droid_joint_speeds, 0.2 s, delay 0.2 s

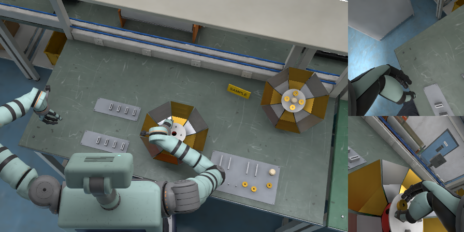R joints 25 32 -42 118 47 -127 119, 418 -167 111, 1 -1 -100, 91 -41 1, 29, tips 13 18 105, 20 60 105, 6 60 105. L joints 96 80 -111 104 -97 78 -70, 428 321 217, -1 -60 -80, 15 -80 59, 16, tips 13 -25 105, 20 -54 105, 6 -54 106. Torso joints 336. Base. Camera -234 -222 1718, 41 1 -91, 0 -100 -1

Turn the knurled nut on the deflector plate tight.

[0.30, 0.78, -0.28, -0.16, 0.52, 2.15, -2.64, 0.65, 0.000, 0.000, 0.000, 0.000, 0.000, 0.000, 0.000, 0.000, 0.000, 0.00, -0.01, 0.00, 0.00, 0.00, 0.00, 0.00, 0.79, 0.000, 0.000, 0.000, 0.000, 0.000, 0.000, 0.000, 0.000, 0.000, 0.000, 0.000, 0.000, 0.00]
